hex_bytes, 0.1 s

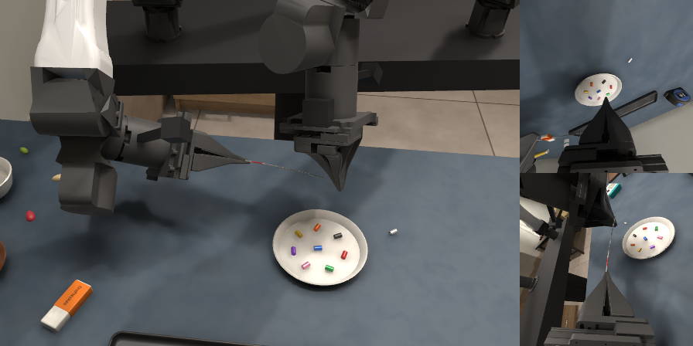R -22 435 470, 84 48 25, -16 66 -73, 0. L 103 445 442, 2 88 -48, 89 -24 -40, 0. Camera 525, 0 70 72, 100 -1 0

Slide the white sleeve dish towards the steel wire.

7A385A77C7D2822896FFF7EF80B8C083B8216C0FE0
